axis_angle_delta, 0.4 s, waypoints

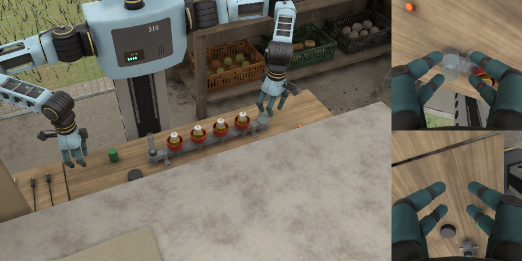R 319 -307 891, 0 0 -100, -97 26 0, 28, tips 19 -22 131, 19 22 131, -19 22 131, -19 -22 131. L 384 351 926, 0 -2 -100, 43 -90 1, 35, tips 19 25 131, 19 -26 131, -19 -26 131, -19 26 131. Base. Camera 1196 -219 1783, -67 24 -70, 37 93 -3

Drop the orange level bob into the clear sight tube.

right position: 0.0 0.0 0.0; rotation: -0.87 0.49 -0.06 0.1; gripper: 2.8; thumb: 0.0 0.0 -0.1; index: 0.0 0.0 0.0; middle: 0.0 0.1 0.0; ring: 0.0 0.0 0.0
left position: 1.1 10.7 -6.1; rotation: 1.00 -0.06 0.03 0.8; gripper: 3.5; index: 0.0 0.0 0.0; middle: 0.0 0.0 0.0; ring: 0.0 -0.1 0.0
base: 0.0 0.0 0.0
